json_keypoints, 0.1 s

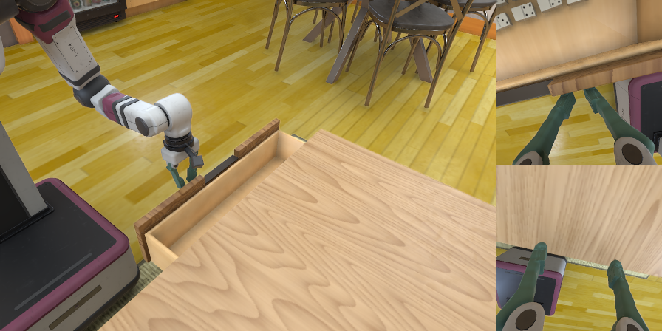R 462 -214 203, 0 0 -100, -1 -100 0, 100. L 268 347 123, 9 0 -100, 0 -100 0, 17. Camera 759 -61 751, -44 60 -67, 78 62 5
{"right": {"points": [461.9, -214.0, 322.8, 462.8, -153.9, 202.9, 462.0, -273.9, 202.7]}, "left": {"points": [257.1, 347.1, 242.9, 268.0, 328.5, 123.5, 267.8, 365.1, 123.4]}}

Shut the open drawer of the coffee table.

{"right": {"points": [462.9, -213.6, 322.3, 463.4, -153.5, 202.4, 462.8, -273.5, 202.3]}, "left": {"points": [307.8, 346.2, 244.6, 321.1, 327.6, 125.4, 320.9, 364.2, 125.3]}}
